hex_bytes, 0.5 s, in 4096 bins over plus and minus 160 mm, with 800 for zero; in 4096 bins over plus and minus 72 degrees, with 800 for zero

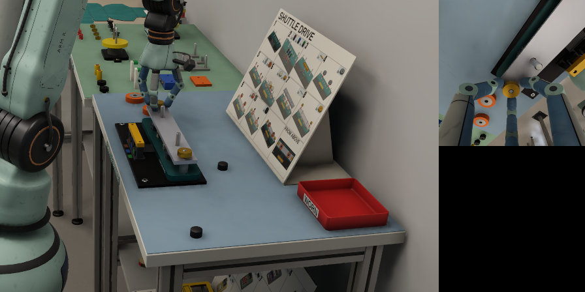R -105 570 1525, -1 100 -1, -92 -1 -39, 34, tips 0 -25 147, 22 12 146, -22 12 146. Base. Camera 639, 3 40 91, 100 -8 0

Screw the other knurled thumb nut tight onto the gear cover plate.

7FC7FE7FF804801557C2B800800800800800800800800800800800800
